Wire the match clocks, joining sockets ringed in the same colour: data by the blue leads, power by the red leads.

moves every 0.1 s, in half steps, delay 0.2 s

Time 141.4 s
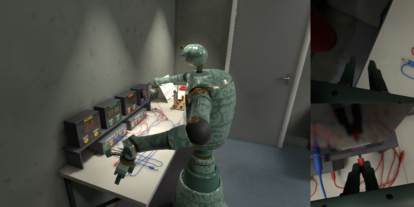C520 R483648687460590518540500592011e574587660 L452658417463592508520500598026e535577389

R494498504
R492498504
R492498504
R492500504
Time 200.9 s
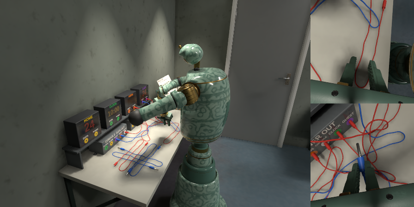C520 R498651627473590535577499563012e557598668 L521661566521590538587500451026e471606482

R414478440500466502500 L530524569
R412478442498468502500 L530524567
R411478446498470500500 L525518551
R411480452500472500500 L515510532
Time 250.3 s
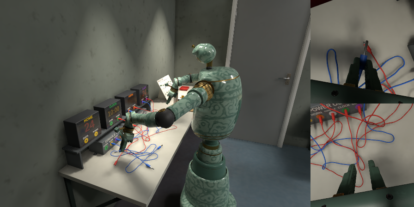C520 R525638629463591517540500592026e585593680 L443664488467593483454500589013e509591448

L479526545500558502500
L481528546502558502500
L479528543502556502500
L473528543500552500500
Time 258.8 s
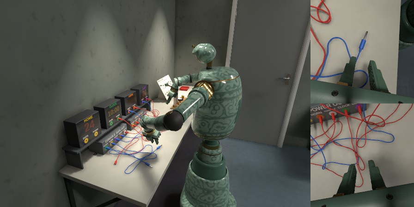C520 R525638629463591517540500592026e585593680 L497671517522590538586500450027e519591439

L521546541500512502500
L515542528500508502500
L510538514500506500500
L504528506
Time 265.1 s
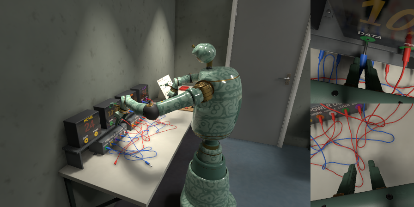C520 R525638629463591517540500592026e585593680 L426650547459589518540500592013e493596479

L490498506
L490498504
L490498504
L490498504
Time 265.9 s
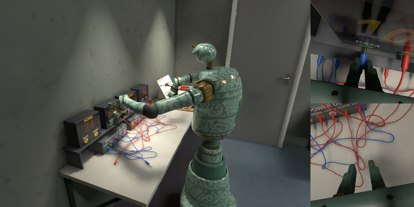C520 R525638629463591517540500592026e585593680 L423650548460590518540500592012e492596484

L486498506
L482498508
L480498507
L476498509
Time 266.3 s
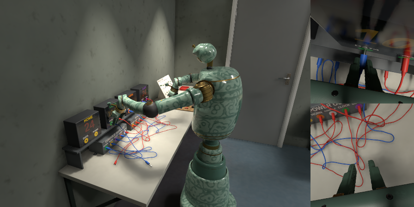C520 R525638629463591517540500592026e585593680 L421650549460590517540500592012e491596486

L472498511
L472498511
L478496509
L482496506
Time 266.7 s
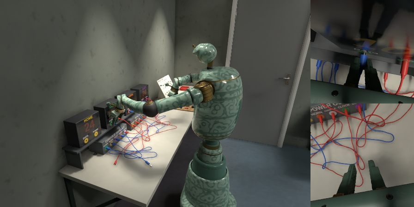C520 R525638629463591517540500592026e585593680 L419650550461590517540500592012e491596489

L486496506
L490496504
L492496502
L496496500
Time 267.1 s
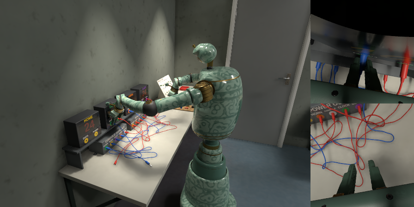C520 R525638629462591517540500592026e585593680 L418650550461590517540500592012e491596490

L500496500
L504496498
L506496496
L508496496
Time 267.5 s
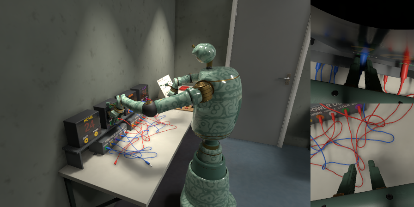C520 R524638629463591517540500592026e585593681 L418650550459590518540500592012e491596488

hold
hold
L504498498500500500514
L502498500
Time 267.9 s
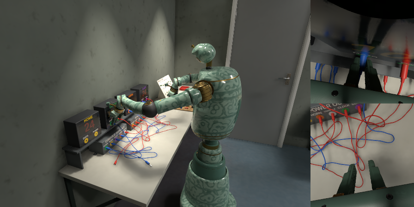C520 R524638629463591517540500592026e585593681 L418650550458589518540500592012e491596487

hold
L502496500
L508484496
L516472492
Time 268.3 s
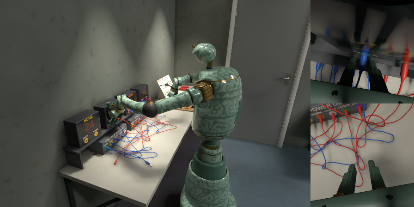C520 R525638629463591517540500592026e585593680 L419650550458589518540500592026e491596487

L522464487500506500500
L529466481500516500500
L533476473500530500500e512486442
L535490467500540500500
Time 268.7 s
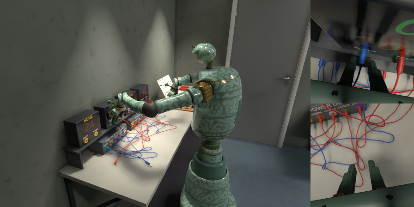C520 R525638629463591517540500592026e585593680 L421645549459589519541500591026e491594483

L535500461502550502500
L535508459502558502500
L537512457502562500500
L537514457502562500500
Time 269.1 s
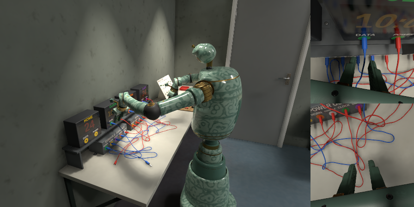C520 R525638629463591516540500592026e585593680 L428642542464589530565500576026e495593470

L535512459502560500500
L535512459502560502500
L535512457502562502500
L537512457502562500500
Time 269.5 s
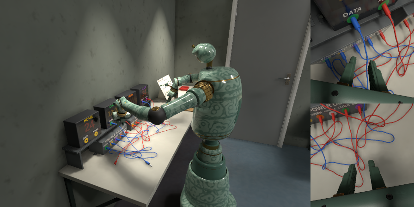C520 R525638629463591516540500592026e585593680 L436644533481588544592500540026e500594460

L537512457502562500500
L537514457502562500500
L535516455502560500500
L535518455502560498500
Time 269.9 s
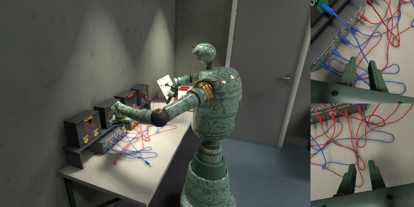C520 R525638629463591517540500592026e585593680 L444647524502587549600500495026e503595457

L537520457500560498500
L537522457500562500500
L535522455502562498500
L535522455502560498500
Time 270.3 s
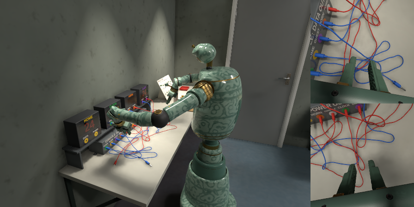C520 R525638629463591517540500592026e585593680 L452651515524586545588500452026e503597457

L535522455500560498500
L535522455500560498500
L535522455500560498500
L535522453500560498500
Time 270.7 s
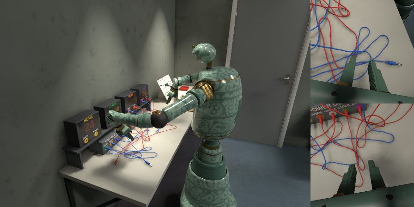C520 R524638629463591517540500592026e585593680 L459655506541585533562501422026e502599460

L535522453498560498500
L535522455498560498500
L535522455500560498500
L533522455500560498500
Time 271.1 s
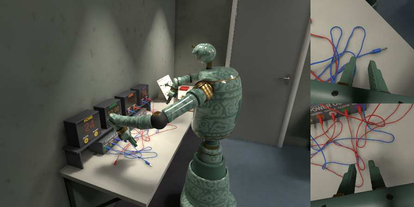C520 R525638629463591517540500592026e585593680 L467661495553584509517500401026e503601460

L529520457498554498500
L525516465498546498500
L519512476500532498500
L512506484500520498500
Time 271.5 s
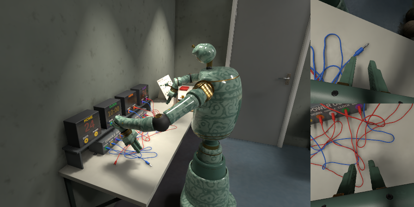C520 R525638629463591517540500592026e585593680 L474666486553583485473500404026e505603457

L506502492
L502500498500502500500
hold
hold
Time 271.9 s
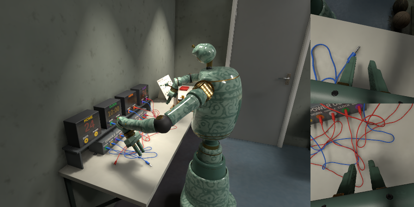C520 R525638629463591517540500592026e585593680 L477667482551583476457501410026e507604456

L504504500500504500500
L508510502500512500500e500500500
L512520506500520500500
L516528510500528500500
L520534513500532500500
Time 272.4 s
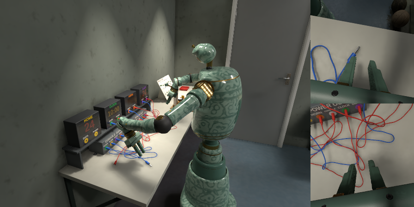C520 R525638629463591517540500592026e585593680 L477669482550583474453501412026e507604456

L520534513500534502500
L518534510500532502500
L516536508500530500500
L512536506500522500500
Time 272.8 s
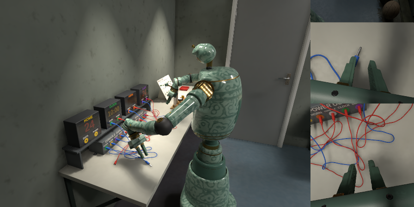C520 R525638629463591517540500592026e585593680 L481675484543583464435500424026e508608457

L508536506500512500500
L502528502500506500500
L500518500
L500508500
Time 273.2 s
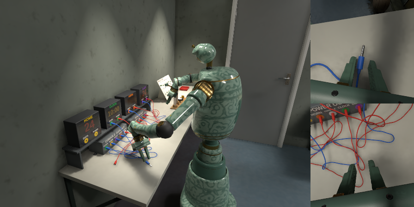C520 R525638629463591517540500592026e585593680 L483683486536583457423500436026e510614459

hold
hold
hold
L502506500
L502514500
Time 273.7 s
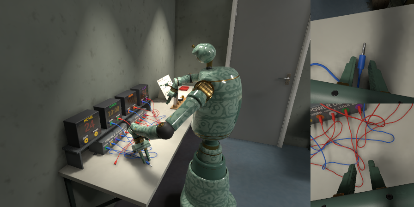C520 R525638629463591517540500592026e585593680 L483686486536583457422500437026e511615460

hold
L502504500500500500474
hold
L502500500
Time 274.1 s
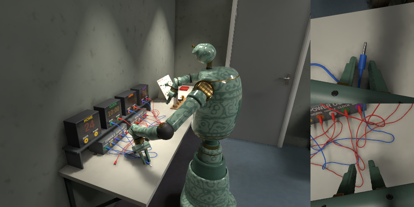C520 R525638629463591517540500592026e585593680 L484688486536583456422500437026e511617461

hold
hold
L502492500
L500484500500498500500
L496472498500494500500
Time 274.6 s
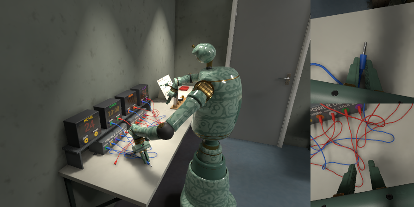C520 R525638629463591517540500592026e585593680 L484688486536583456422500437013e511617461

L494462500500490500500
L486458500500480500500
L478460499500466500500
L468466501500454500500
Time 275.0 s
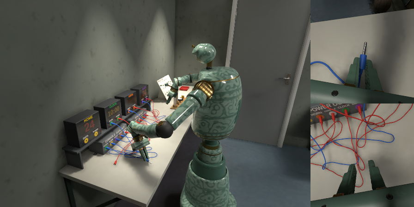C520 R525638629463591517540500592026e585593681 L483681486538583459426500433013e510613459

L462472501500446500500
L458476501500442500500
L458476503500440500500
L458476503500442500500
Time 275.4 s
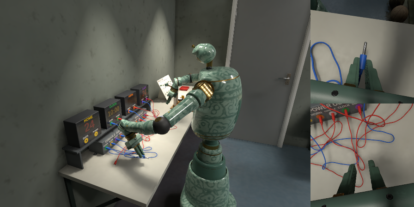C520 R525638629463591517540500592026e585593680 L475675486550583475454500411013e506608461

L458476501500442502500
L458476503500440502500
L458476503500440500500
L456476501500442500500
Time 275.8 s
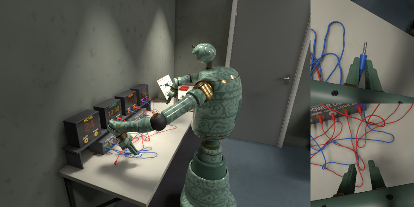C520 R525638629463591517540500592026e585593680 L466670487556583499497500400013e502605464

L456476501498442502500
L456476501500442502500
L456476501500442500500
L458478501500440500500
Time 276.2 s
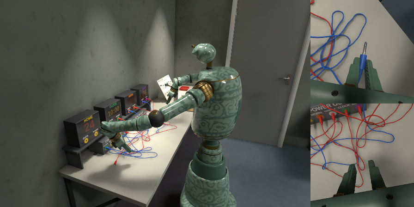C520 R524638629463591517540500592026e585593680 L458665487553583520536500407013e499602468

L458480501500440500500
L460480497500440502500
L460480497500442502500
L460480499500442500500
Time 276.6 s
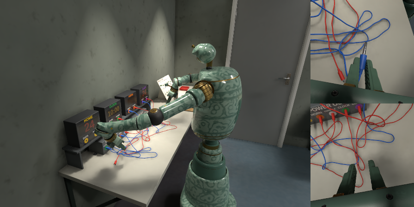C520 R525638629463591517540500592026e585593680 L447660487537583543576500435013e498599468

L462480499500440500500
L462480497500440500500
L462480495502442502500
L460482497502442502500
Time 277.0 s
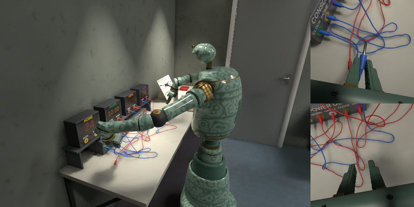C520 R524638629463591516540500592026e585593680 L439656487515583553597499474013e501598461

L460482497500440500500
L462480497500440500500e521480465
L462480495500440500500
L462480495502442502500
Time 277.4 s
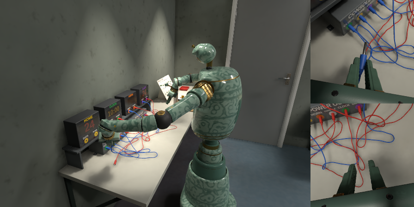C520 R525638629463591517540500592026e585593680 L430652486490583555598499519013e506596453

L462482495500442502500
L462482495500440500500
L460480495500440500500
L458480497500442500500
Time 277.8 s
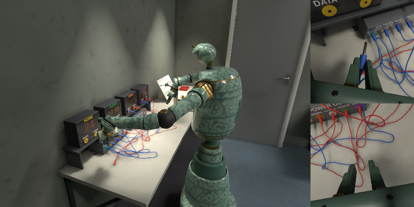C520 R525638629463591517540500592026e585593680 L421649485467583545581500559013e510592447

L458484499500448500500
L454492505500456500500
L452500511500468500500
L456510513500482500500
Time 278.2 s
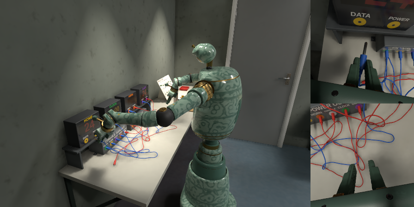C520 R525638629463591517540500592026e585593680 L412645484452583529551500586012e509591448

L464518513500492502500
L478518509500496502500
L490512504
L496506502
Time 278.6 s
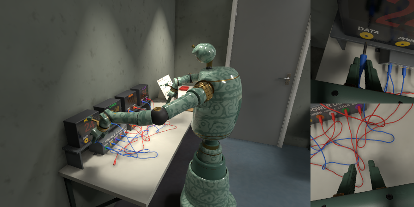C520 R524638629463591517540500592026e585593680 L403648487449583523540500592012e502593457

hold
hold
L502498500
hold
L498500500
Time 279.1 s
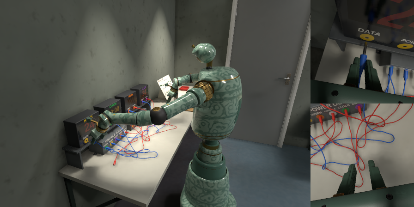C520 R524638629463591517540500592026e585593680 L402649487449583522540500592012e501594460

L496502502502500502500
L494500506
L492498504
L490498504
L490498504
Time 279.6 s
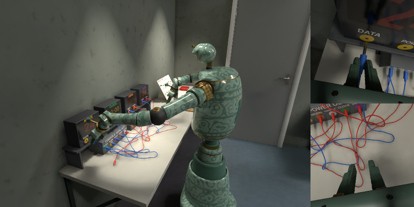C520 R525638629463591517540500592026e585593680 L402650487448582523540500592012e501595460

L492498504
L492498504
L490498504
L490500506
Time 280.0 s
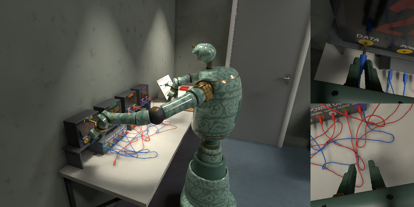C520 R525638629463591517540500592026e585593680 L399650489448582523540499592012e499595463

L492498504
L492498504
L488498506
L486498506500500502500
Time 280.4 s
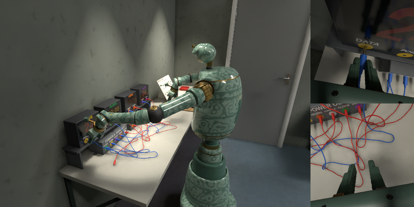C520 R525638629463591517540500592026e585593680 L398650489448582523540499592013e497595467

L486498508
L486498508
L484498508
L482498508
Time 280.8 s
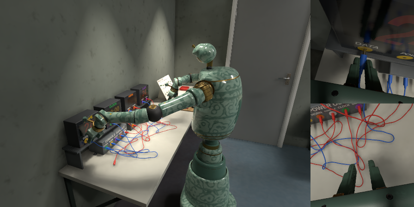C520 R525638629463591517540500592026e585593680 L396650490449583523540500592012e496595470

L478498509
L474498511
L470496511
L470496511
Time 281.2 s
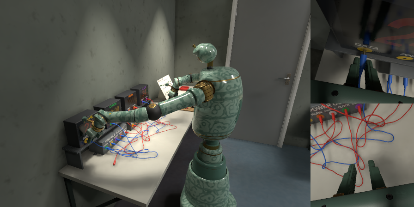C520 R525638629462591517540500592026e585593680 L396650490450583523541500591013e494594474

L472494511
L476494509
L498502500500500500500e504506482
Le511512460
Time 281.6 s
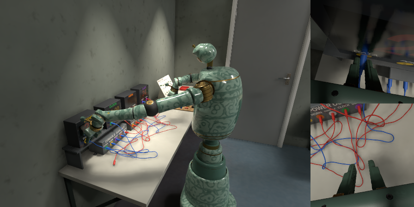C520 R525638629462591517540500592026e585593680 L393650491451584523541499591013e491592485

hold
hold
hold
hold
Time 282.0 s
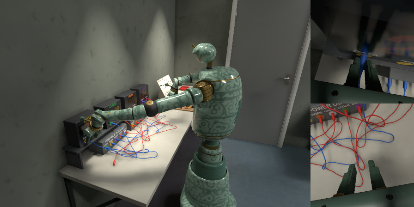C520 R525638629463591517540500592026e585593680 L393650491451584523541499591013e491592482

L498502500
L502502500
L504502498
L506502498
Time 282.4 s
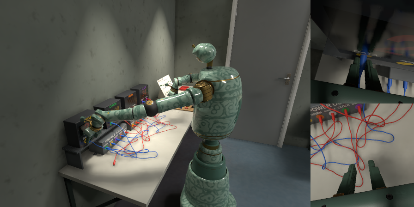C520 R525638629463591517540500592026e585593680 L393650491451584523541499591013e491592482

hold
hold
hold
L502502500500500500514
